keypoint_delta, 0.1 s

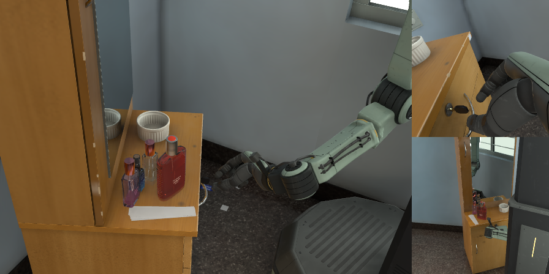R 79 885 966, -77 63 8, 16 7 98, 14, tips 20 33 149, 21 79 150, 8 53 90, -13 49 80. Camera 967, 3 61 79, 100 -5 0

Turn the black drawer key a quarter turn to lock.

R502502497497497509495494500t500500500i500501500m500500500r500500500
